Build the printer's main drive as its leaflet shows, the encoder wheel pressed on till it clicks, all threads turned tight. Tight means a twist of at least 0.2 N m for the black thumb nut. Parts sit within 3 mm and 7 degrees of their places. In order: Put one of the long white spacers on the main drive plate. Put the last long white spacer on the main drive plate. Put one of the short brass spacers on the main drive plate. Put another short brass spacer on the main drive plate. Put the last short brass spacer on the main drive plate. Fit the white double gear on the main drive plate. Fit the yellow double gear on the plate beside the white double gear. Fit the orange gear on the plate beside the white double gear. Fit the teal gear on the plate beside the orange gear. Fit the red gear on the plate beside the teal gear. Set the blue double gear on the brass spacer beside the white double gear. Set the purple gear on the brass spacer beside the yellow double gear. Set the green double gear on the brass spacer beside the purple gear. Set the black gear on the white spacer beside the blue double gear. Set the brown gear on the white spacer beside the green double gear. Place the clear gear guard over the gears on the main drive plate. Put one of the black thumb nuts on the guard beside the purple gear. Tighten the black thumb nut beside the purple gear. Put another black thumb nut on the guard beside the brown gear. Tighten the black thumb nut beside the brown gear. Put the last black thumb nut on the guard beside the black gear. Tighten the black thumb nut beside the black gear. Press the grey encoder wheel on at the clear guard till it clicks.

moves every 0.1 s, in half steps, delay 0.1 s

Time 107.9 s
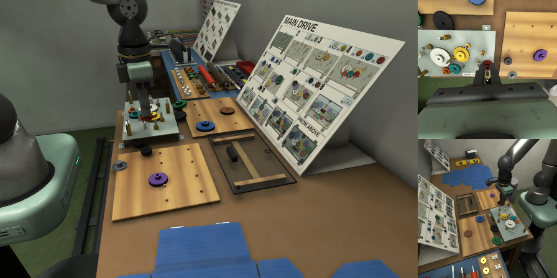C533 R461573392501600500535500406012e391462365

R465512558e506500499
R479512536
R491508518
hold
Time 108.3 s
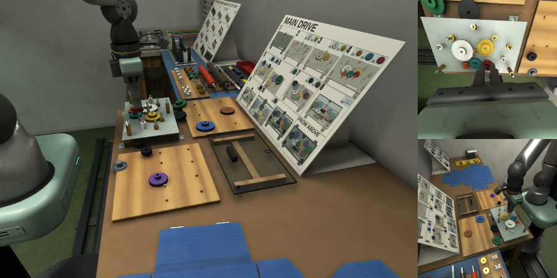C533 R453575405501600500536500407012e392462365

hold
hold
R500500500500498500500
hold
R502508499
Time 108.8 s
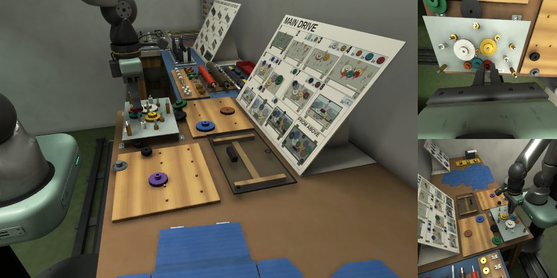C533 R452576406501600500537500407012e392462365

R502516499
R502516499
R500514500
R500516500
